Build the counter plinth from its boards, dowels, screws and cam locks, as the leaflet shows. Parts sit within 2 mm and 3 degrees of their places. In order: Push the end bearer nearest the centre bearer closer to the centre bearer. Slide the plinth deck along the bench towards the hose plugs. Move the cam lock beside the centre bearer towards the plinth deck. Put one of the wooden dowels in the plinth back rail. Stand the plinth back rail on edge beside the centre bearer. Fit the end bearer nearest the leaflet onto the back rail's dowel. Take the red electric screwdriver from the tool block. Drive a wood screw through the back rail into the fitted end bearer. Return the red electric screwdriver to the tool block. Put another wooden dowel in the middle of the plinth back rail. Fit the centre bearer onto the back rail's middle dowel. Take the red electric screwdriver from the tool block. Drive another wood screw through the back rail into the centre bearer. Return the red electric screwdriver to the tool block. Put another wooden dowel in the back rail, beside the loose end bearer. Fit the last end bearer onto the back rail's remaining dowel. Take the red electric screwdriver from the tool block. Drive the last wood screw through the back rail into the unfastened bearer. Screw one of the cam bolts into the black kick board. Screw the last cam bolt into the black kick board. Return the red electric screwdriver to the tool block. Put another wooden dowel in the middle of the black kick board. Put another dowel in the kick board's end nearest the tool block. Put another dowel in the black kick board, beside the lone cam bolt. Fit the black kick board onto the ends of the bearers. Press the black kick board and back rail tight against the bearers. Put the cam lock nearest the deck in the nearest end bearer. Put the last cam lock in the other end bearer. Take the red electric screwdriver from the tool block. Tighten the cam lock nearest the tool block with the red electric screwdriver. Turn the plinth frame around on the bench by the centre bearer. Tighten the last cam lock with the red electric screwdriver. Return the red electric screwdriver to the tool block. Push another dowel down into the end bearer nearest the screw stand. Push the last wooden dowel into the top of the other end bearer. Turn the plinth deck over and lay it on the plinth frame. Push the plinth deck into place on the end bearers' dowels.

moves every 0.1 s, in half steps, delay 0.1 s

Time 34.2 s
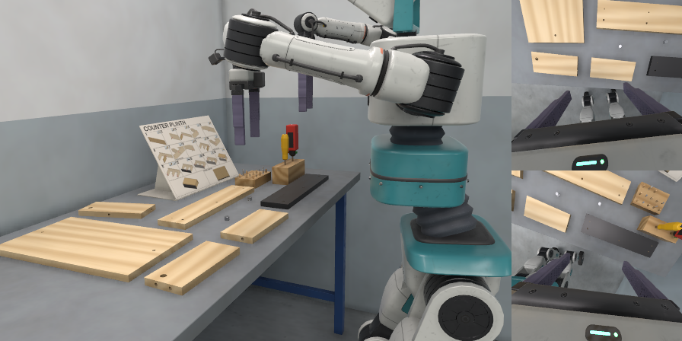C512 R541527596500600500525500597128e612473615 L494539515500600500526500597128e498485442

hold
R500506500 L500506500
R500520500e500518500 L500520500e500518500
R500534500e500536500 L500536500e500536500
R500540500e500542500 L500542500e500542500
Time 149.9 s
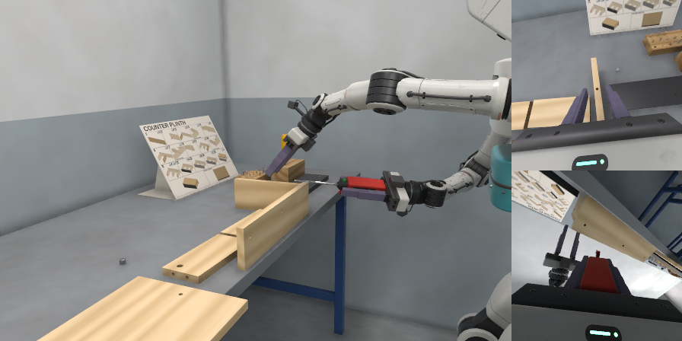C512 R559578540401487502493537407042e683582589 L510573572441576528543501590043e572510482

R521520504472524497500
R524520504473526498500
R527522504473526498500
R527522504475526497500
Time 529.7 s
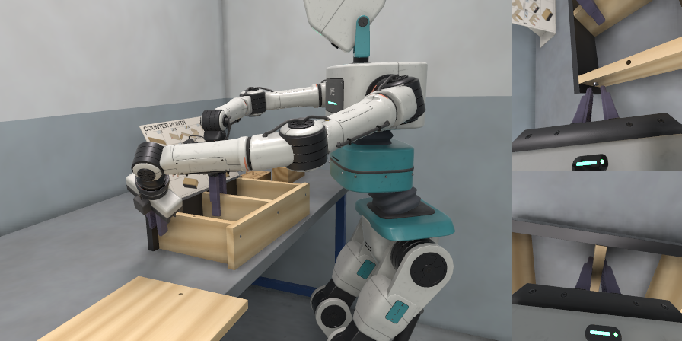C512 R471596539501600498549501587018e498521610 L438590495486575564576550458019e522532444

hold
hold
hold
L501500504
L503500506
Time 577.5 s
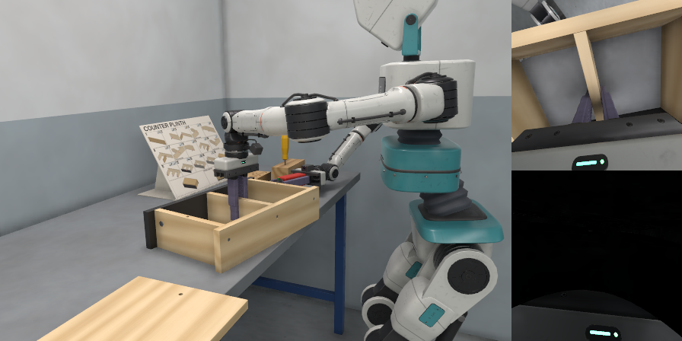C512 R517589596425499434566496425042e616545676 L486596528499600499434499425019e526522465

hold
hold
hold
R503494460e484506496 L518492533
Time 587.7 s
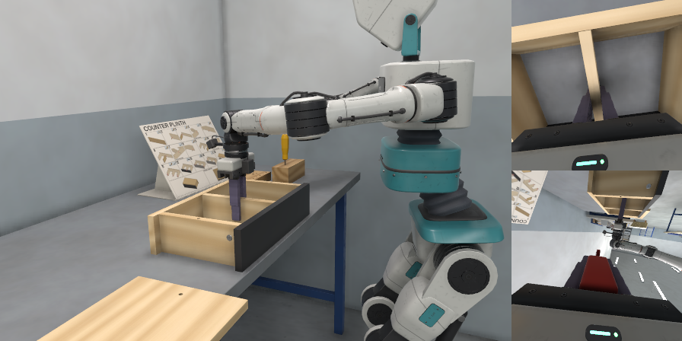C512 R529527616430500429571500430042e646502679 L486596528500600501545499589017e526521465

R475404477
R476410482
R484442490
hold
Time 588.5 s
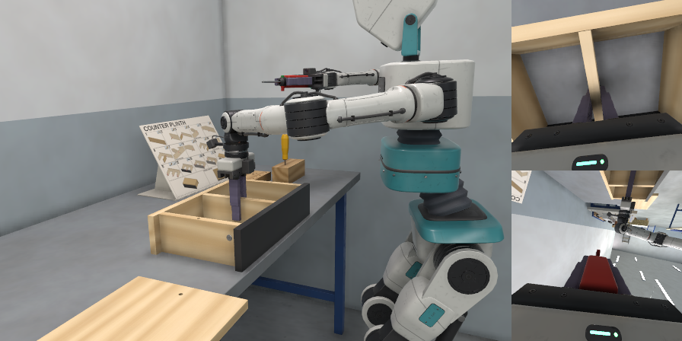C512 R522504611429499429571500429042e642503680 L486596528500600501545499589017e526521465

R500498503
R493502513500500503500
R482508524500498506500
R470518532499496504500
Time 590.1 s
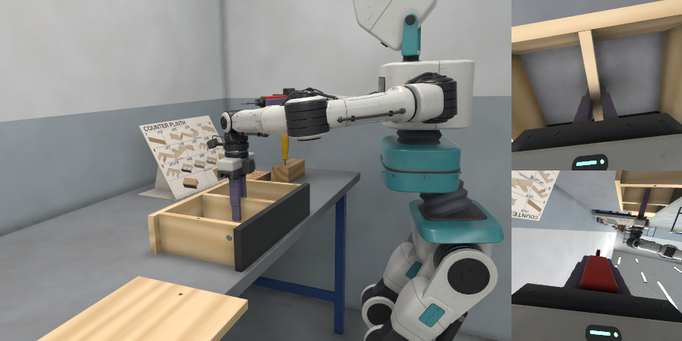C512 R504522625429500429571500429042e626532681 L486596528500600501546499589017e526521465

R543572463500488500500
R550586456500488500500
R551584455500488500500
R551584455500486500500
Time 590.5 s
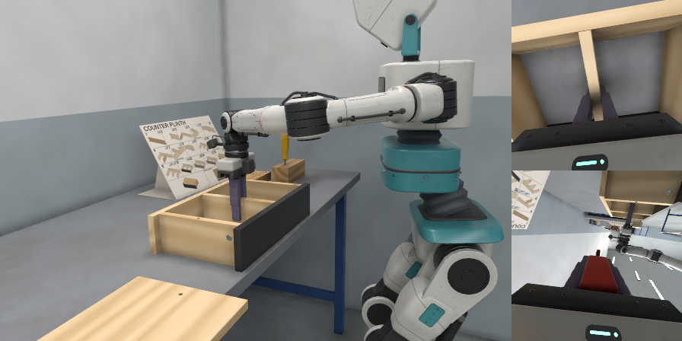C512 R513537617434500425575500434042e631535680 L486596528500600501546499589017e526521465

R550584456500486500500
R550584456500488500500
R550584456501488499500
R550584456501486499500e510532484
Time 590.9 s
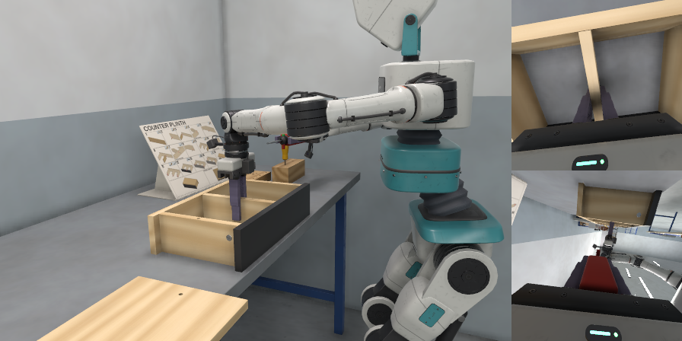C512 R523556608441499419581500441042e635543677 L486596528500600501546499589017e526521465

R550584456501486499500e509534483
R548584458503488500500e509536480
R548584458501488501500e507538479
R550584456500488500500e504538476
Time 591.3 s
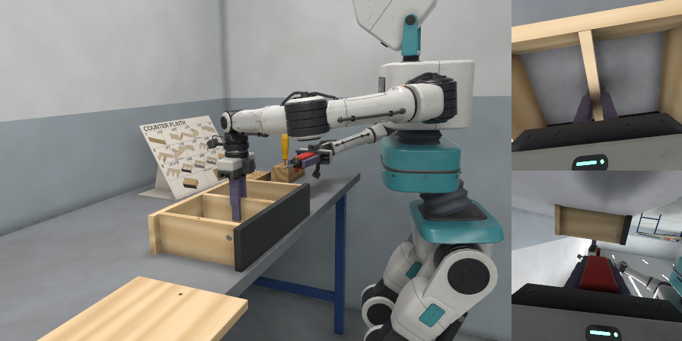C512 R534575598450499414586500450042e638552673 L486596528500600501546499589017e526521465

R547578459501488499500
R530548476501492499500
hold
hold
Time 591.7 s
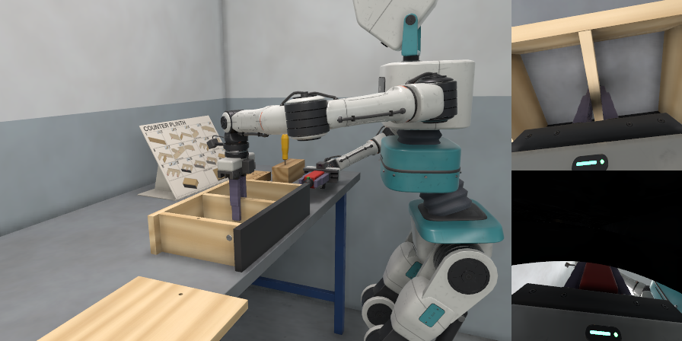C512 R542589592456499410590500456042e639559668 L486596528500600501546499589017e526521465

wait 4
R500498500
hold
hold
R497500489500502500500
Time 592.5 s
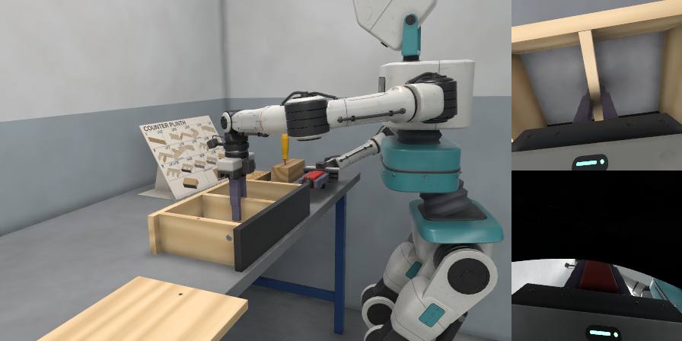C512 R541588592456500410590500456042e639559668 L486596528500600501546499589017e526521465

R494500477
R496500476501502501500
R494498483
R496498487
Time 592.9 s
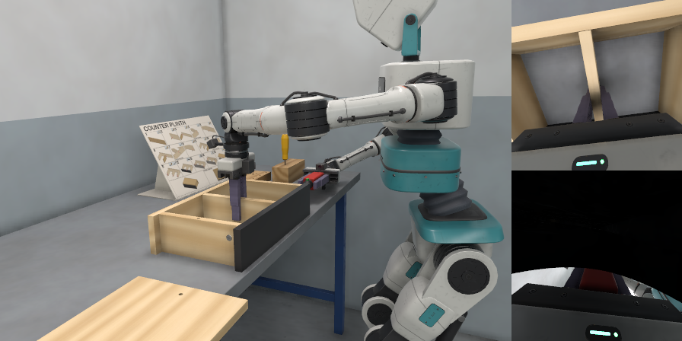C512 R540589587454500411589500454042e638561667 L486596528500600501546499589017e526521465

R497498492
hold
hold
hold
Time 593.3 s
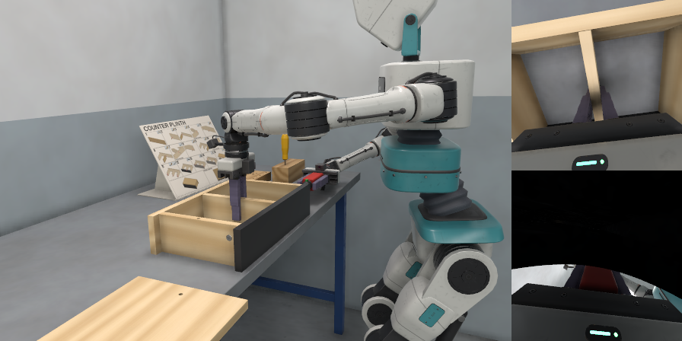C512 R539589586454500411589500454042e638562666 L486596528500600501546499589017e526521465

R500500497
R499500493
R499500493
R497498494501500499500
R496498493 L503494503
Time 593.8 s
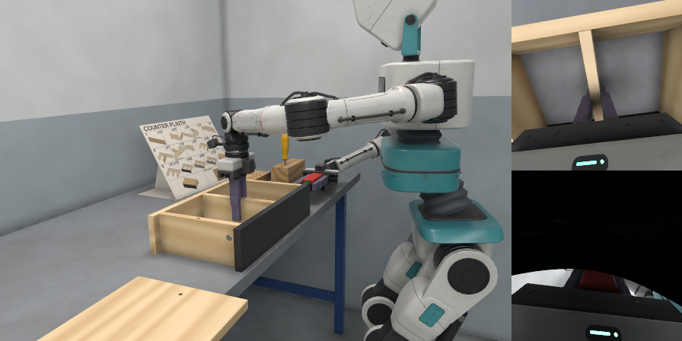C512 R539589585454500411589500454042e637562666 L486596528500600501546499589017e526521464

R496498490 L504494504
R496500490 L506494509
R494500486500502500500 L508494511
R493498484 L510494516
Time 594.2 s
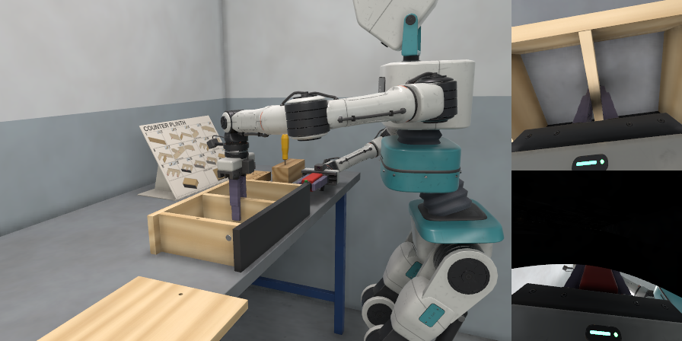C512 R539589584455500411589500455042e636563666 L486596528500600501546499589017e526521465

R492498483 L513494518
R490498482 L515494521
R489498480 L518494524
R486498477 L520494528
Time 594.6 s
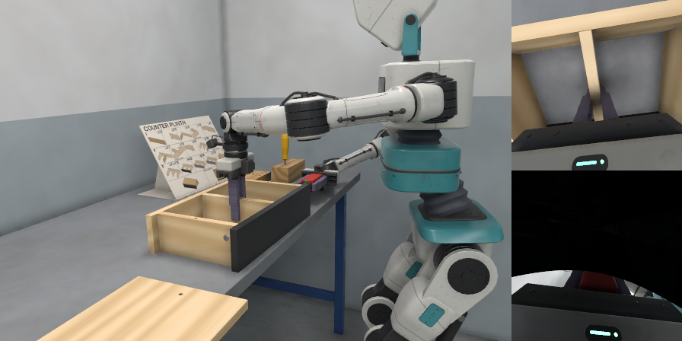C512 R539589583456500410590501456042e636564665 L486596528500600501547499588017e526521465

R485498476 L521494530
L523494531
hold
hold
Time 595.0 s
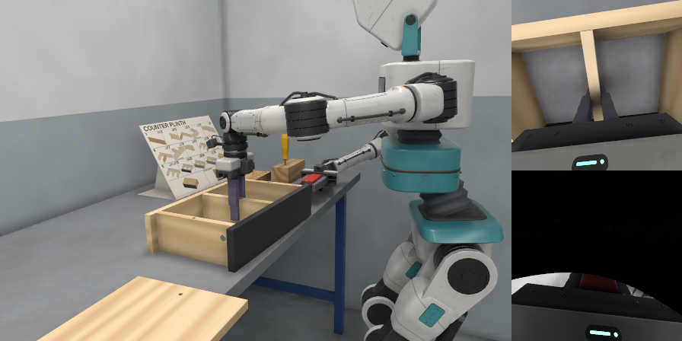C512 R539589583457500410590502457042e635564665 L485596528500600501548500588018e526521465

hold
hold
R485498479
R483498477
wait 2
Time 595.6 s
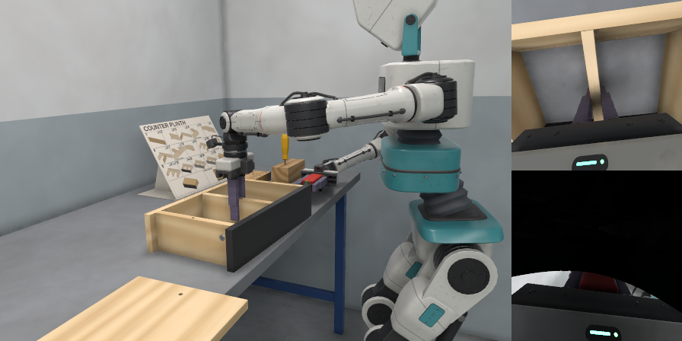C512 R539589582458500409591502458042e635564665 L485596528500600501548500588018e526521465

R480498480
hold
R482498479
R480498477
hold
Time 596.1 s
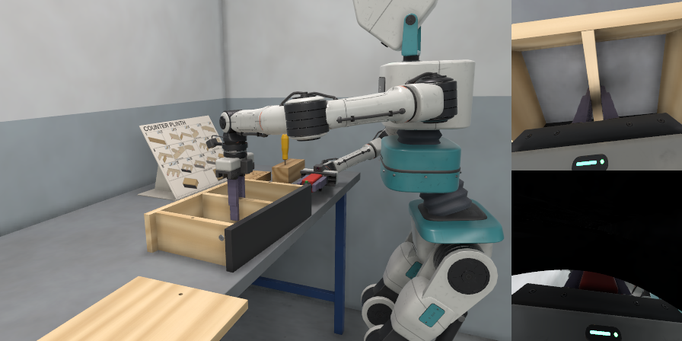C512 R539589582458500409591502458042e634564665 L485596528500600501548500588018e526521465

hold
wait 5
R483498486 L523492526
R486498491 L520492523
R489498500 L515492518
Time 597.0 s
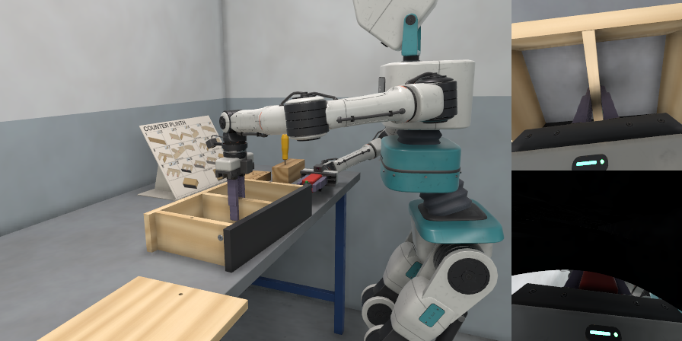C512 R539589582458500409591502458042e635564665 L485596528500600501548500588018e526521465

R494498508 L511490514
R501498518 L506490509
R510498524 L500490503
R510498518 L496490496
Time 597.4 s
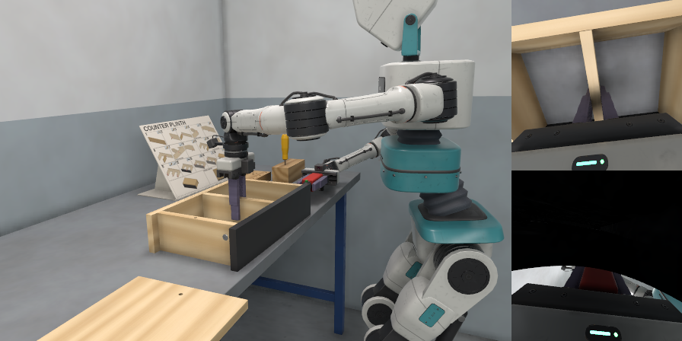C512 R539589585455500411589500455042e637563666 L486596529500600501547499588017e526521466

L492488491
L494488491
hold
hold
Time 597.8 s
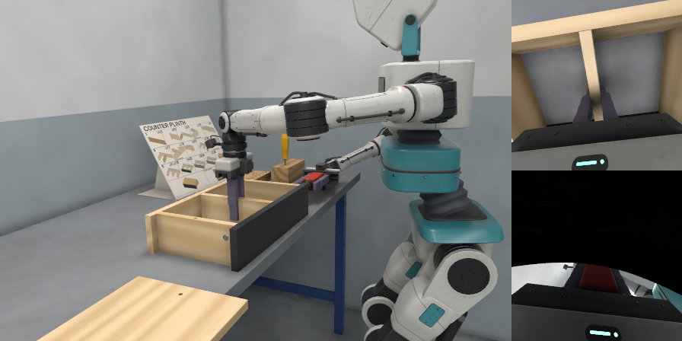C512 R540589587454500411589500454042e639561667 L485596529500600501546499589017e526521465

hold
hold
hold
R503500500
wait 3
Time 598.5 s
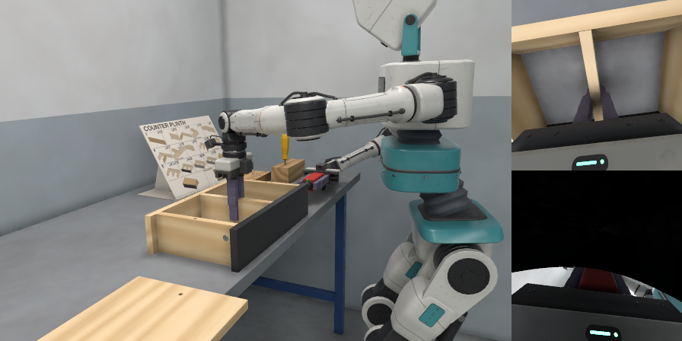C512 R540589587454500411589500454042e639561666 L485596528500600501546499589017e526521465

L500500500497500500510
hold
L500480500
R500500500 L500446500
L503414500
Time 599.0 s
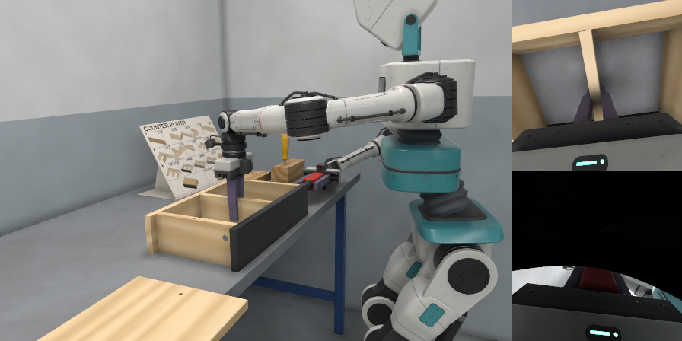C512 R540589587454500411589500454042e639561666 L484595528500600501546499589023e526521466

L506418497499500499490
L503440497
L501472499
hold
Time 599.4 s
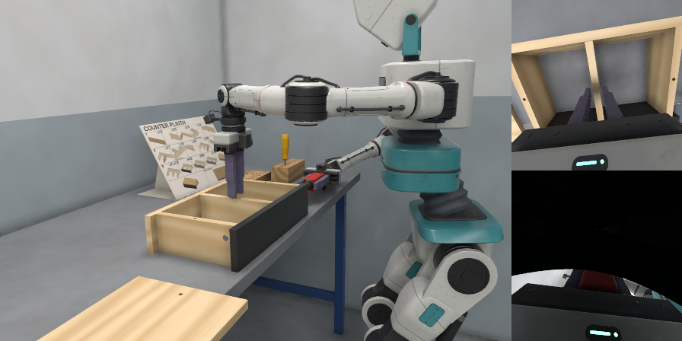C512 R540589587454500411589500454042e639561666 L485578529500600501546500589021e526513465

hold
hold
hold
hold
R500456508
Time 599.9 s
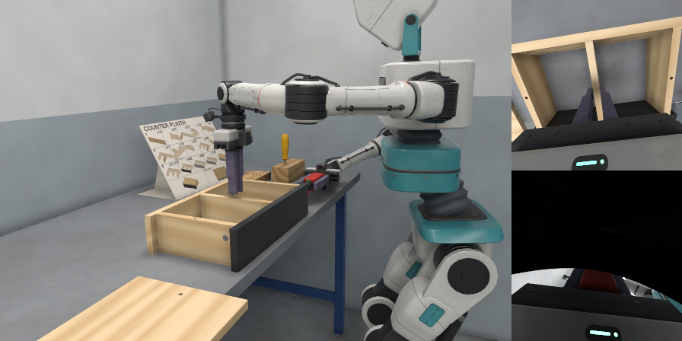C512 R540589587454500411589500454042e639561666 L485577529500600500546500589017e526513466

R500414517
R503398520
R503398520
R501398521
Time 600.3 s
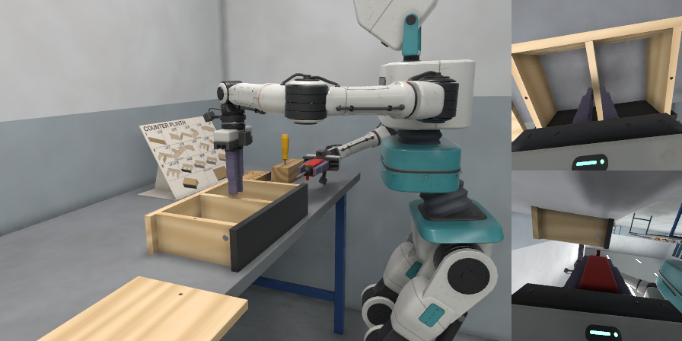C512 R541572591454501411589500454042e640548674 L485577529500600500546500589017e526513466

R501404521499496501500e496428530
R506434523503480503500 Le500494500
R511464526511462506500
R513490530518454504500
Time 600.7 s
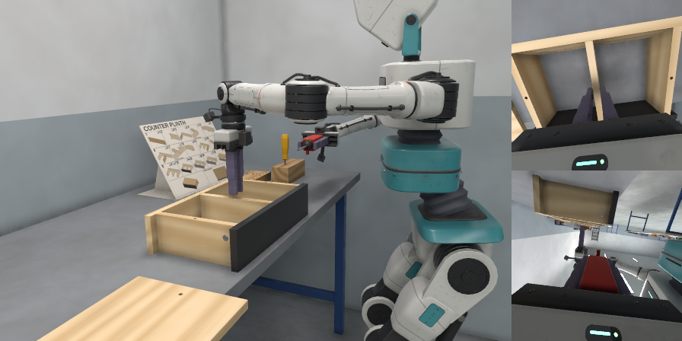C512 R541555595460501408592501460042e638538679 L485577528500600500546500589017e526512466

R513504530523454503500
R513510530528458500500
R511512534537460497500
R511512540547466496500
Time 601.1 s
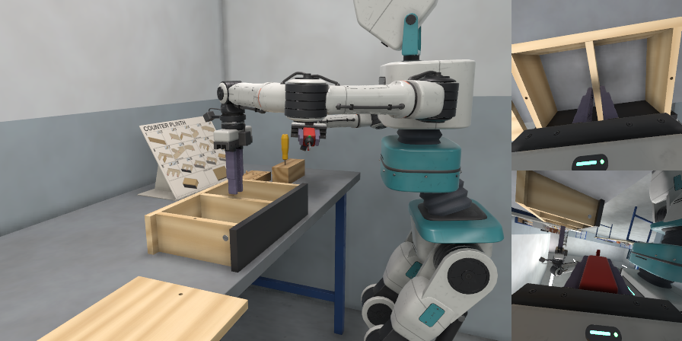C512 R544555601493517402600507494042e624543678 L485577529500600500546500589017e526512466

R508514542552472496500
R507514544557480495500
R504512544559486495500
R503510545559494497500
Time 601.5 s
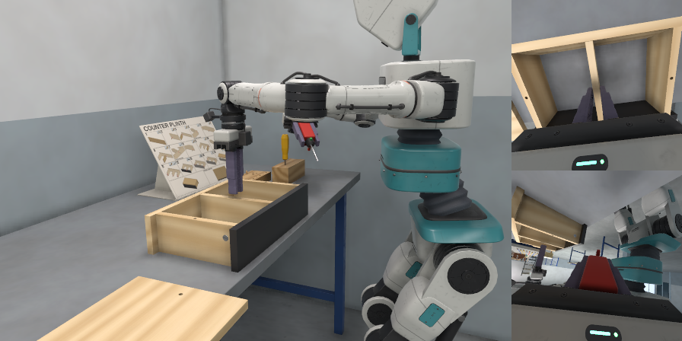C512 R546558612516557419598499519042e606538677 L485577529500600500546500589017e526512466

R501510547561500499500
R500510545559510500500e484458507
R497506545558518502500e496456510
R498504547555524504500e500456508
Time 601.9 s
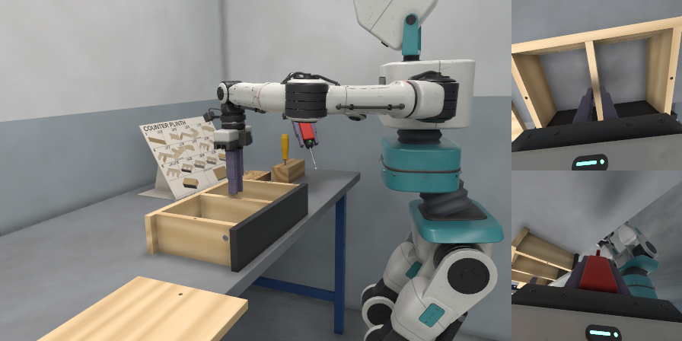C512 R546561621516584448598491515042e602532678 L485577529500600500546500589017e526512466

R497502545554526506500e499454507
R496502544549530507500e500456506
R497500545545530509500e501462504
R500498554532522507500e511470506
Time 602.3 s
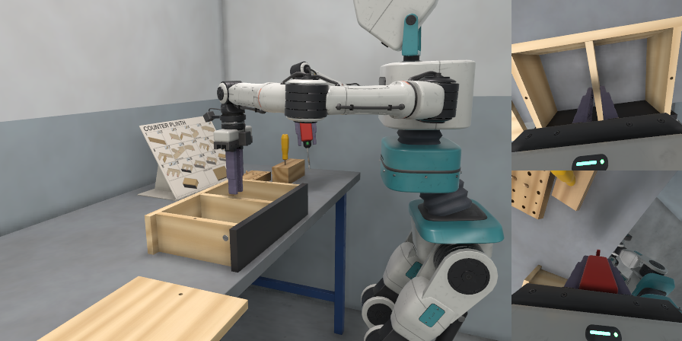C512 R546562631505599484599494491042e602522679 L485577529500600500546500589017e526512466

R500494562517510503500e525482509
R500484559506490500500
R496474552501472501500
R491464557501456501500
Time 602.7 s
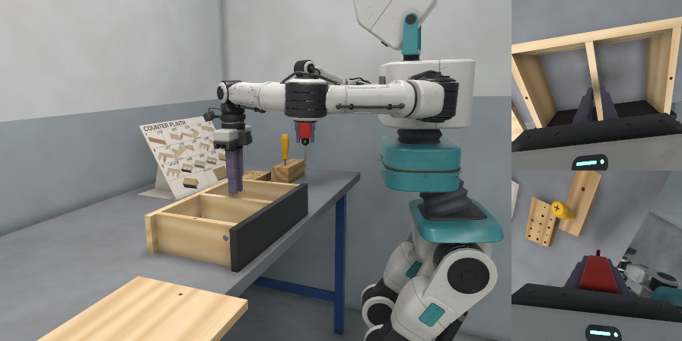C512 R545561643501600499599499484042e606518681 L485577529500600500546500589017e526512466

R490454566500446500500e510478501 Le501500501
R488454571500442500500e510472501
R488462573501440501500e506476500
R487480575501438501500e503486500
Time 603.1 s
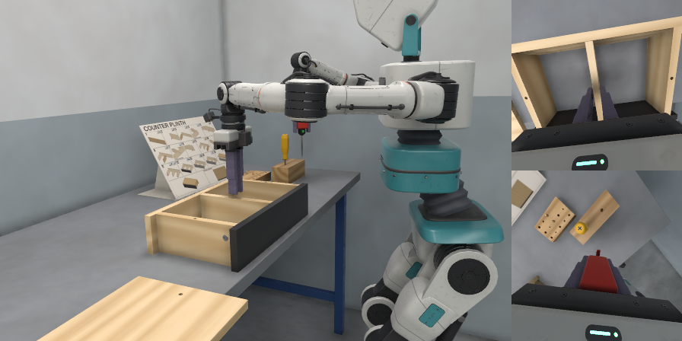C512 R543552657500600499598500522042e608514681 L485577529500600500546500589017e526512466

R487496578500438500500e503492500
R488514579503438500500e504502501
R487526578503438500500e503506500
R486536579501438501500
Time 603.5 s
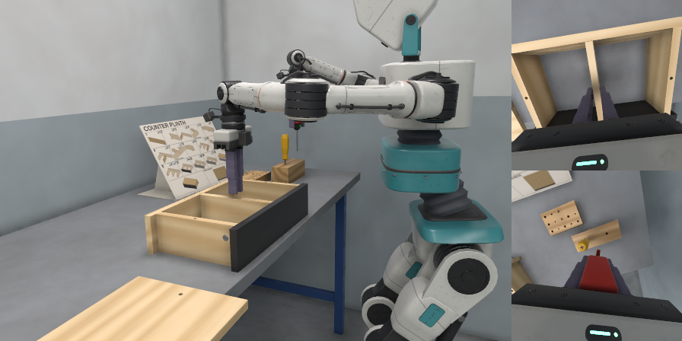C512 R540552677501600499573500568042e609512681 L485577529500600500546500589017e526512466

R486536573501444501500
R491524545501464501500
R497508514
hold
